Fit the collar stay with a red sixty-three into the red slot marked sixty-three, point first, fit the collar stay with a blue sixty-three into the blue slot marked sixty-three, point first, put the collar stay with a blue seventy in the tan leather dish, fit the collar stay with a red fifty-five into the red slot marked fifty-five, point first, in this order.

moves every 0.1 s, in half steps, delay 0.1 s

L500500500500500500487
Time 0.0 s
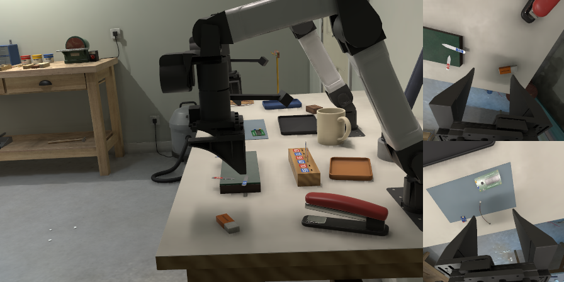C516 R522569604503600499495499400075 L512571456502600501494501400075

L510500508500500508500
L525500519499500518478
L548500536499500526500
L567502555499500532487
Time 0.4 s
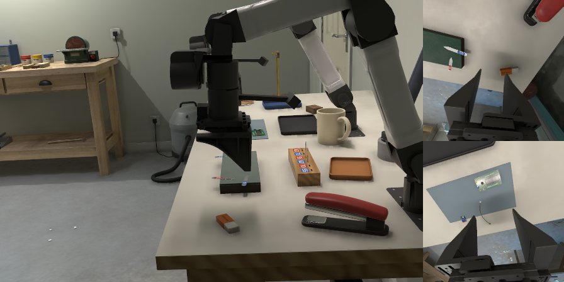C516 R522569604503600499495499400075 L517571460492600500494500400048

L581506564500500534500
L587508566499500532486
L589508568499498532500
L591508572499498532500
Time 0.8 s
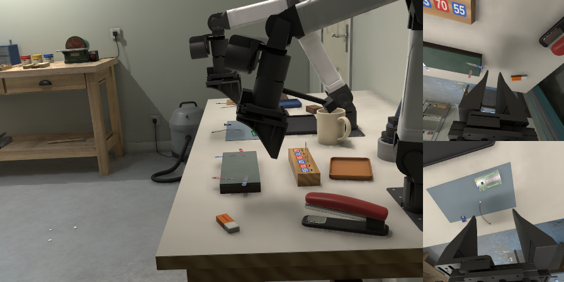C516 R522569604503600499495499400075 L533572474469595501493499400021

L591508576500500534500
L585508576498500534500
L577512573496500534500
L571516569496500534500
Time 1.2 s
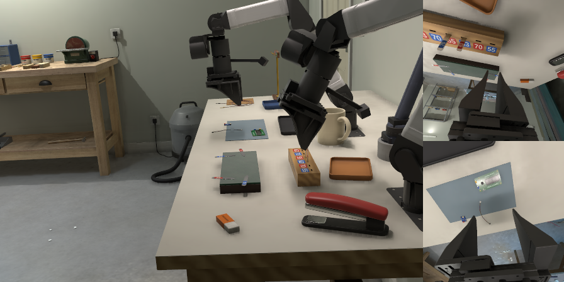C516 R522569604503600499495499400075 L550574491448585501493497400021

L559512563495500532500
L545504558499500530500
L530504547499500528500
L517508531501500524500
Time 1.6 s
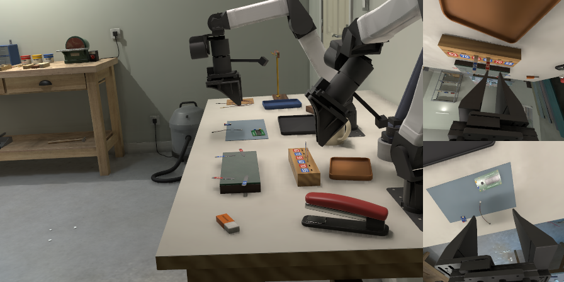C516 R522569604503600499495499400075 L560576503429571501493495400021

L509508518501500516500
hold
hold
L498504498
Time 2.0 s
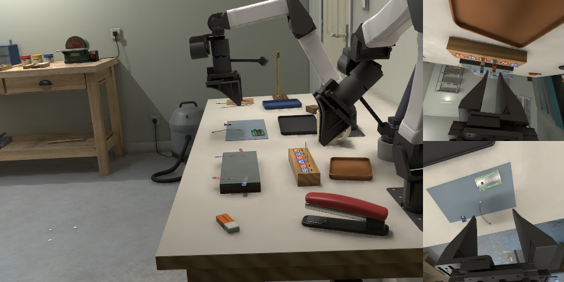C516 R522569604503600499495499400075 L561576505426567502493495400021

L488512499504500500500
L478520497510500500500
L468520495512500499500
L462516498510500502500
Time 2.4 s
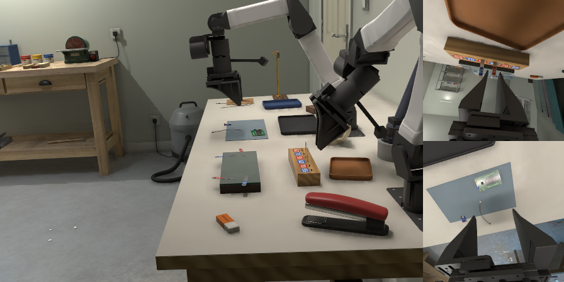C516 R522569604503600499495499400075 L557579504426567505494500400021

L466512500
L476512497500500500500
L486508499498502498500
L494506498
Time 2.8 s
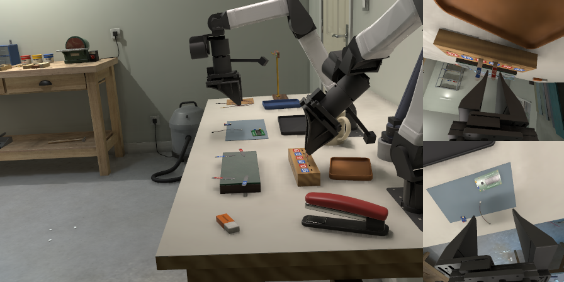C516 R522569604503600499495499400075 L552581504426567506494502400021

hold
hold
L500504500500500498478
hold
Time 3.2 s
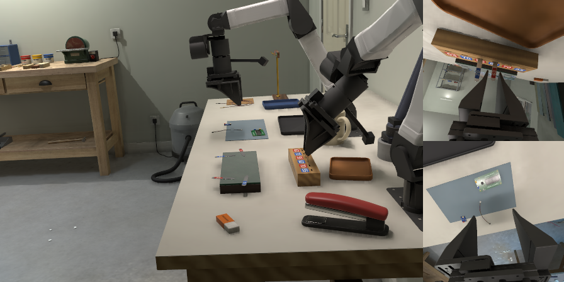C516 R522569604503600499495499400075 L551581504426567506493502400017

hold
hold
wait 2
L500480498500500500500
L500456500
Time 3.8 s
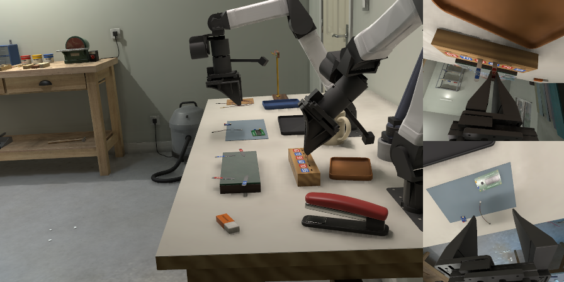C516 R522569604503600499495499400075 L552581504426567506493502400008

L502440504502500502500
L508440510
L531450531498500502500
L549462556496500502500
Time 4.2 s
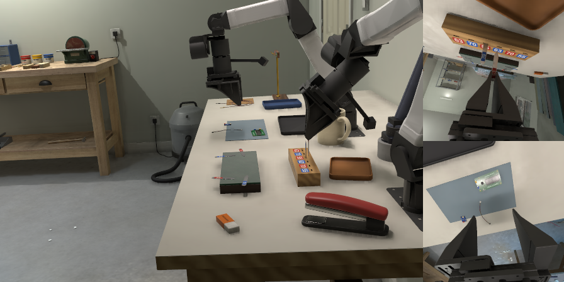C516 R522569604503600499495499400075 L556569508426567506493501400008

L543480576494500502500
L524496581494500500500
L497508574
L479518559496500498500
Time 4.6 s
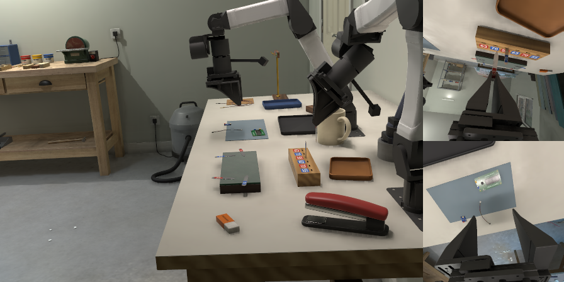C516 R522569604503600499495499400075 L559568522426567504493498400008

L476524535
L479526517496500498500
L486516507498500500500
hold
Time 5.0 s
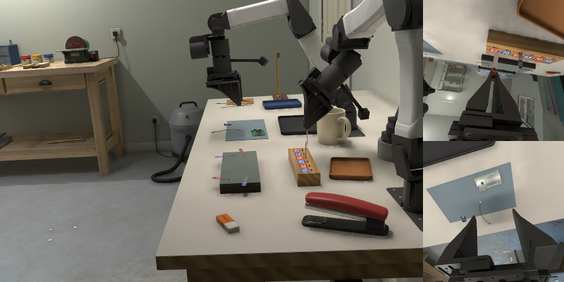C516 R522569604503600499495499400075 L555572526426567503493496400008

hold
hold
L496502500500502504500
L492500500502502508500
L490508496
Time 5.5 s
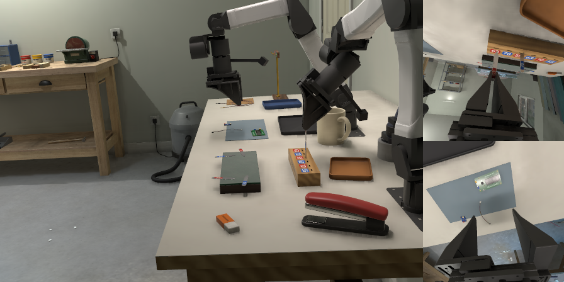C516 R522569604503600499495499400075 L555572527424565504492497400008

L492516496500498502500
L496516500
L496512500500500500500
L496512500
